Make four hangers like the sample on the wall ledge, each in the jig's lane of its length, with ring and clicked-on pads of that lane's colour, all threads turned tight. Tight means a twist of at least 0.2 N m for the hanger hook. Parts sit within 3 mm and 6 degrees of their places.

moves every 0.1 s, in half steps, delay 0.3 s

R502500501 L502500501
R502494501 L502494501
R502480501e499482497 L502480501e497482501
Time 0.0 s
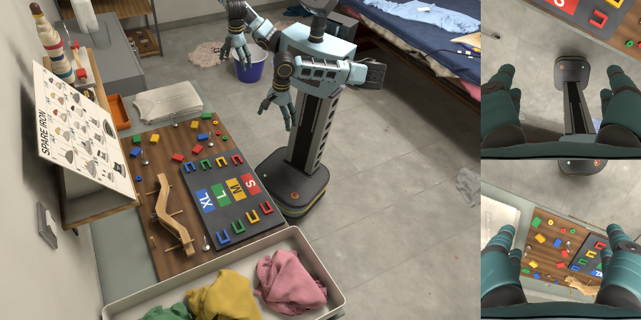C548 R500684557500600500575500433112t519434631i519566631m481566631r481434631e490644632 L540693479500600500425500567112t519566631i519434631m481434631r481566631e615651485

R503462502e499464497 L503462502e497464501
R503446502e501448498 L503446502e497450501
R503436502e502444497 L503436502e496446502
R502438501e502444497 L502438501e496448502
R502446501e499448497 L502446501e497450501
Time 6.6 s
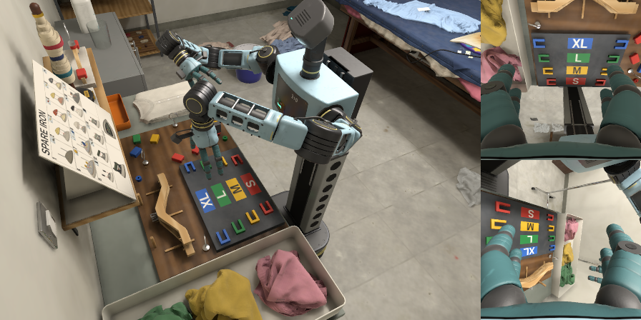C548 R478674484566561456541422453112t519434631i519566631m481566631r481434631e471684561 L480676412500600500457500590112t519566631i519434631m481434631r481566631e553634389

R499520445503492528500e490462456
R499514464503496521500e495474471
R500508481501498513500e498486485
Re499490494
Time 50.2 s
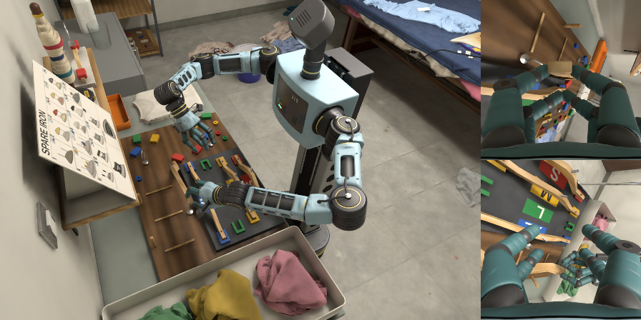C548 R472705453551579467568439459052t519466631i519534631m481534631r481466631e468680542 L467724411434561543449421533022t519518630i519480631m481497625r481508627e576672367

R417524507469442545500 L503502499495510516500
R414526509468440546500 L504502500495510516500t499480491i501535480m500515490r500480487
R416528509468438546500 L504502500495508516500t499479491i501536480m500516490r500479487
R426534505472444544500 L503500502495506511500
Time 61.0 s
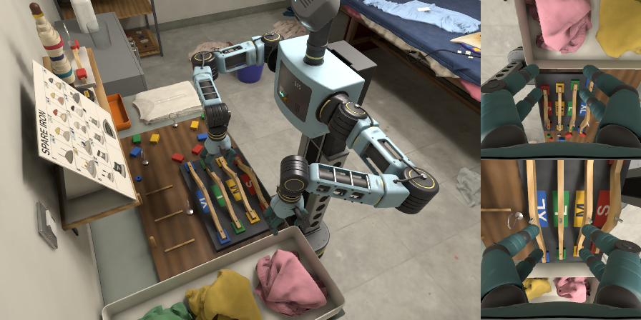C548 R487712439500600500590500543052t519466631i519534631m481534631r481467631e473663514 L537699371500600500410500457054t518535631i519465631m481466631r481535631e612657371

hold
hold
B497506507
B492517521
B485530536
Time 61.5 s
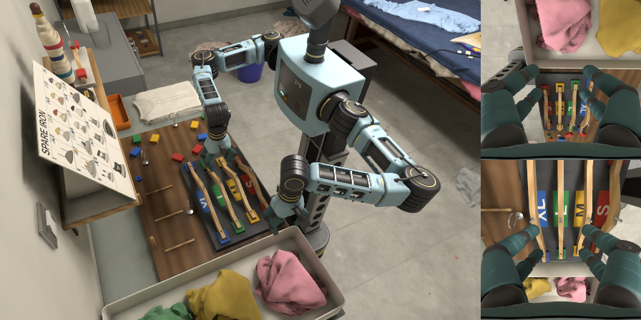C548 R487712439500600500590500543052t519466631i519534631m481534631r481467631e473662514 L537699371500600500410500457054t518535631i519465631m481466631r481535631e613656371

B479540548
B476547556
B475549559
B476546556
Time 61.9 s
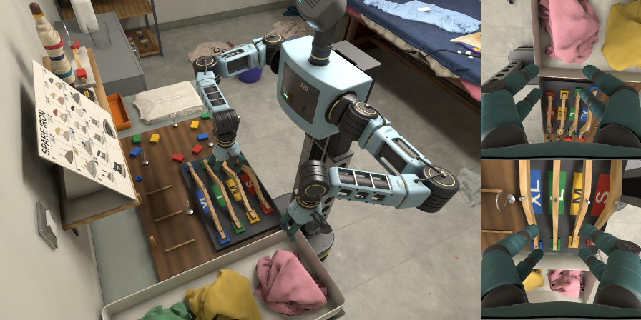C548 R498713428501600500587499550052t519466631i519534631m481534631r481467631e478662504 L553698364501600500413501451054t518535631i519465631m481466631r481535631e626656369

L493496507 B479540548
L491494511 B485530536
B491518522
hold
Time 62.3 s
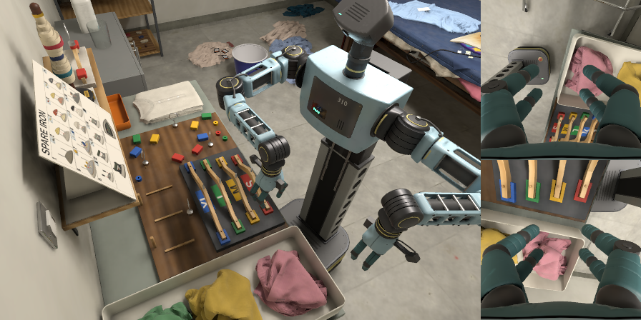C548 R532712400500600501577500564052t519466631i519534631m481534631r481467631e496662474 L597699347500600501423500437054t518535631i519465631m481466631r481535631e665656366

hold
hold
hold
hold
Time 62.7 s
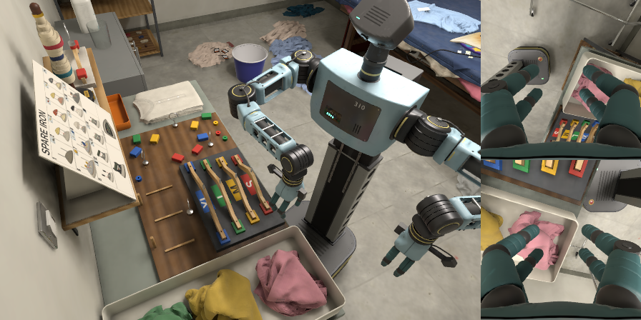C548 R542712395500600500573500568052t519466631i519534631m481534631r481467631e506662463 L610698344500600500426500433054t518535631i519465631m481466631r481535631e681656366

hold
hold
hold
hold
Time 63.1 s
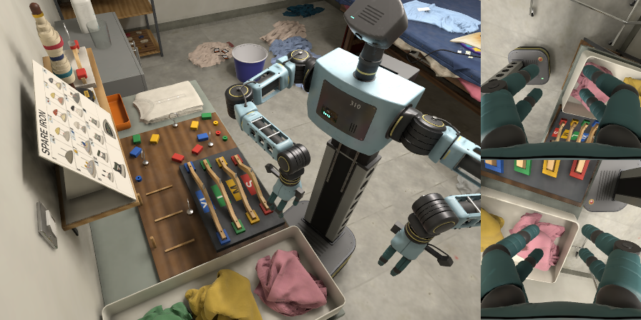C548 R542712394500600500573500568052t519466631i519534631m481534631r481467631e506662462 L609699344500600500426500433054t518535631i519465631m481466631r481535631e682656366

hold
hold
hold
R489504521t500503500i500495500m500495500r500505500
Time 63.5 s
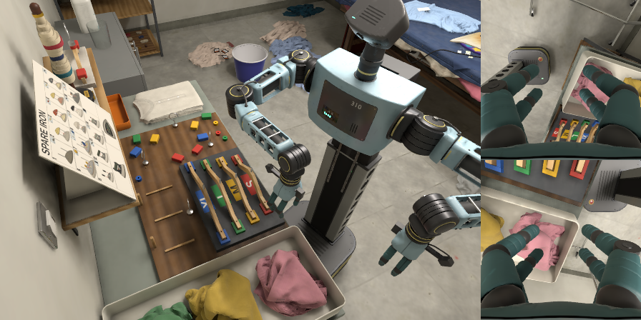C548 R541712395500600500574500568052t519466631i519534631m481534631r481467631e506662462 L609699344500600500426500433054t518535631i519465631m481466631r481535631e682656366

R473510542t500515498i500477495m500477495r500523495
R452518572t500507499i500489498m500489498r500511498
R437522595500502500500t500499501i500503501m500503501r500497501
R426526614i500511502m500511502
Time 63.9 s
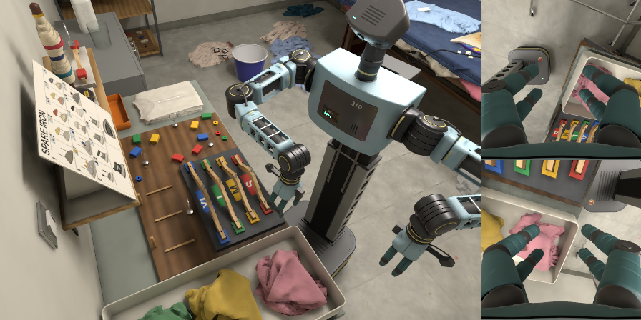C548 R541713396500600500573500568049t519467631i519532631m481532631r481468631e505662463 L610699344500600500426500433054t518535631i519465631m481466631r481535631e682656366

R420530622m500510502r500490502
R418530626
R418530626
R417532627503502499500
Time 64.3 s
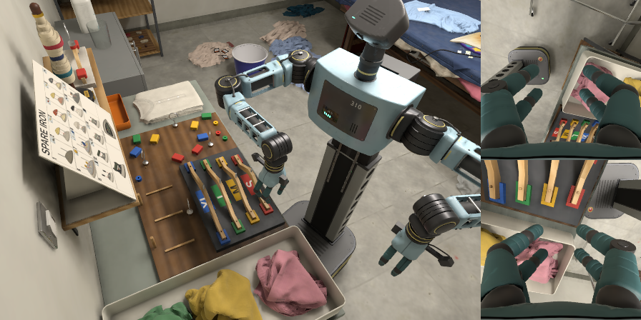C548 R528718415500600499574500567044t519469631i519530631m481529631r481471631e494665484 L609699344500600500426500433054t518535631i519465631m481466631r481535631e682656366

R417532627
R417532627502502501500
R417530627502502501500
R420532630502502501500
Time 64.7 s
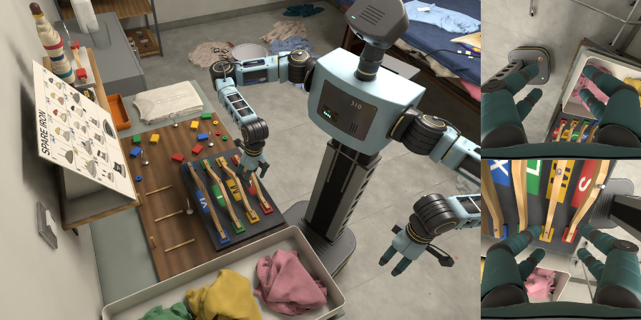C548 R515723433501600499574500567046t519469631i519531631m481531631r481469631e490666503 L609699344500600500426500433054t518535631i519465631m481466631r481535631e682656366

R425532630
R434532634502502501500
R447530639
R463530645
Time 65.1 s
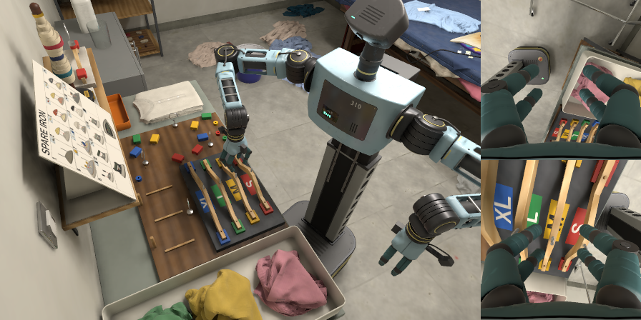C548 R500728455500600500575500566046t519469631i519531631m481531631r481469631e494665528 L609698344500600500426500433054t518535631i519465631m481466631r481535631e682656366

R478530647500502500500
R494530648
R506528648502502501500e599458579
R515532649502502501500e604460568
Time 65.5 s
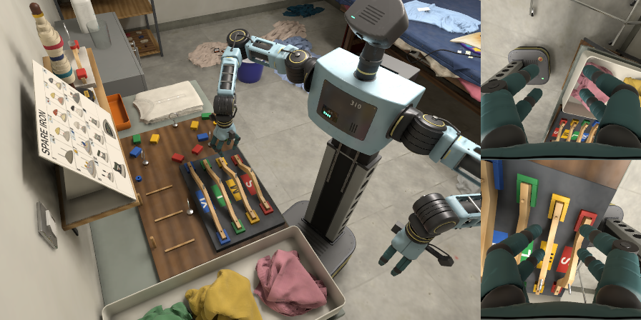C548 R490735483501600500576500565046t519469631i519531631m481531631r481469631e509658554 L609698344500600500426500433054t518535631i519465631m481466631r481535631e682656366

R517540641
R516562617
R513580584
R507582549
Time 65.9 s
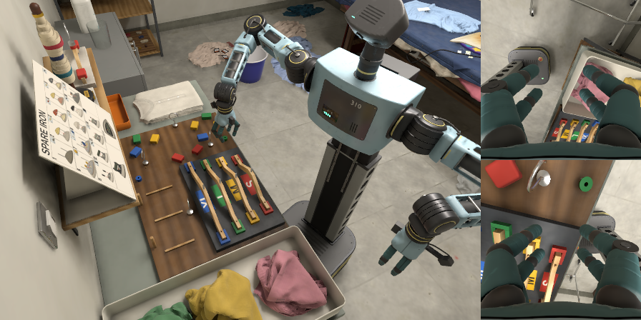C548 R491740505500600499576500564046t519469631i519531631m481531631r481469631e522652565 L609698344500600500426500433054t518535631i519465631m481466631r481535631e682656366

R503570521
R500542507
R502518501
hold
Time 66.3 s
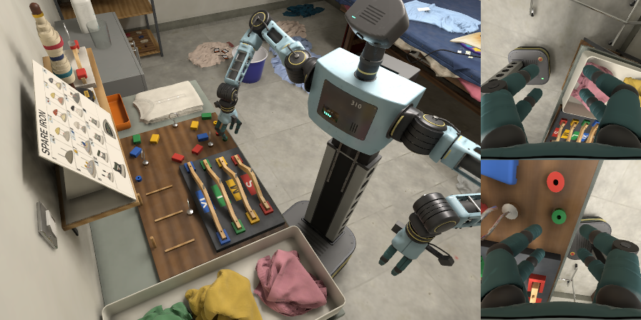C548 R493754520501600500577500564046t519469631i519531631m481531631r481469631e527650567 L609698344500600500426500433054t518535631i519465631m481466631r481535631e681656366

hold
hold
hold
hold
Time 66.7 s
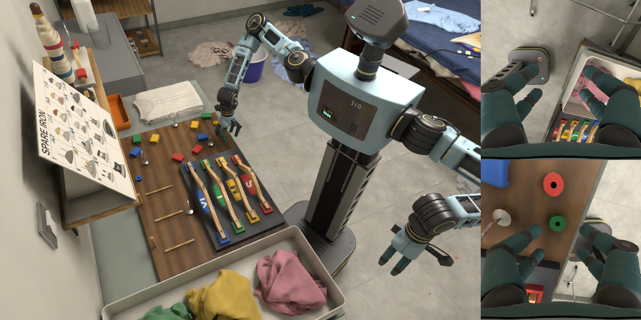C548 R493757520500600500577500564046t519469631i519531631m481531631r481469631e525650566 L609698344500600500426500433054t518535631i519465631m481466631r481535631e681656366

hold
R501500498
hold
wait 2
R497522501t500506500i500494500m500494500r500506500
